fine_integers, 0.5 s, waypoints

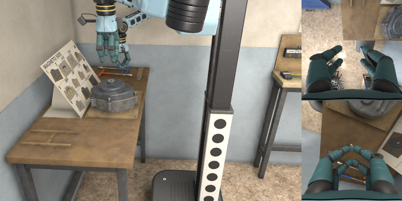R 409 -283 972, -1 0 -100, 94 33 -1, 6, tips 18 -11 131, 19 11 132, -19 7 131, -19 -5 131. L 345 319 1234, 0 -1 -100, 0 -100 1, 44, tips 19 31 131, 19 -30 131, -19 -31 131, -19 30 131. Base. Camera 155 1162 1520, 5 -88 -47, -100 -6 0
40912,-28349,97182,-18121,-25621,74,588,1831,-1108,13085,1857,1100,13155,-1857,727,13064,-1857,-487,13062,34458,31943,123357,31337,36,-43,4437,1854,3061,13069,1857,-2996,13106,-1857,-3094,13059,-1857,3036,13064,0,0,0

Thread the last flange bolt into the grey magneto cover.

48568,-13977,99567,-14407,-27890,40,0,1831,-561,12884,1857,143,12756,-1857,14,12763,-1857,212,12686,34453,32025,123332,31328,38,-41,4464,1855,3052,13071,1857,-2972,13072,-1857,-3065,13055,-1857,3008,13060,9,1,-1
